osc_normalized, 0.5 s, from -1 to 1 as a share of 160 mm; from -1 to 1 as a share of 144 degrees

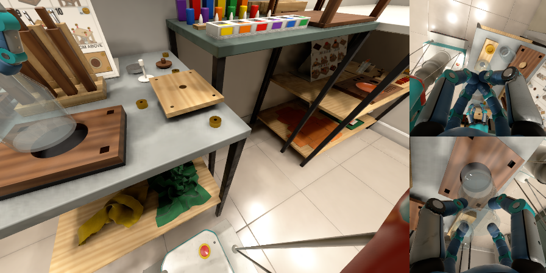R 387 104 151, -9 19 -98, -92 35 15, 45, tips 0 -28 123, 29 0 122, 0 30 122, -29 0 122. L 311 400 326, 0 -1 -100, 51 86 -1, 5, tips 0 11 119, 7 0 117, 0 -8 118, -7 0 117. Base. Head -28 47. Camera 148 -36 199, 60 -31 -74, -46 -89 0

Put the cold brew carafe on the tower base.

[-0.002, -0.003, -0.012, 0.000, 0.000, 0.000, 0.52, 0.000, 0.000, 0.000, 0.000, 0.000, 0.000, 0.000, 0.000, 0.000, 0.000, 0.000, 0.000, 0.000, 0.000, 0.000, 0.000, 0.000, 0.000, 0.60, 0.000, 0.000, 0.000, 0.000, 0.000, 0.000, 0.000, 0.000, 0.000, 0.000, 0.000, 0.000, 0.000, 0.000, 0.000, 0.000, 0.000]
